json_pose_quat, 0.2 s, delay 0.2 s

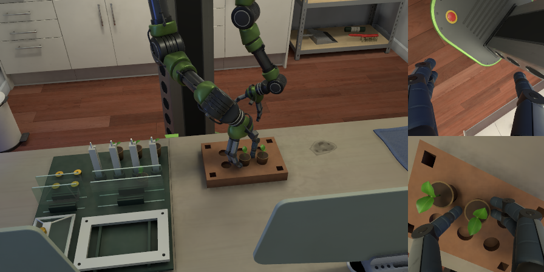R 569 -166 808, 25 2 -97, 8 -100 0, 47, tips 0 -32 145, 12 32 147, -12 32 146. L 78 217 561, -28 -20 -94, -77 -53 34, 126, tips 0 75 145, 12 -74 147, -12 -74 147. Base. Camera 1281 -737 1640, -67 39 -63, 53 85 -3
{"right": {"position": [0.569, -0.166, 0.808], "rotation": [0.005, -0.991, -0.041, -0.126], "gripper": 0.047, "thumb": [0.000, -0.032, 0.145], "index": [0.012, 0.032, 0.147], "middle": [-0.012, 0.032, 0.146]}, "left": {"position": [0.078, 0.217, 0.561], "rotation": [0.154, 0.872, -0.458, -0.080], "gripper": 0.126, "thumb": [0.000, 0.075, 0.145], "index": [0.012, -0.074, 0.147], "middle": [-0.012, -0.074, 0.147]}, "base": [0.000, 0.000, 0.000]}

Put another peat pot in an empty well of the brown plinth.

{"right": {"position": [0.569, -0.165, 0.818], "gripper": 0.051, "thumb": [0.000, -0.034, 0.145], "index": [0.012, 0.033, 0.147], "middle": [-0.012, 0.033, 0.146]}}
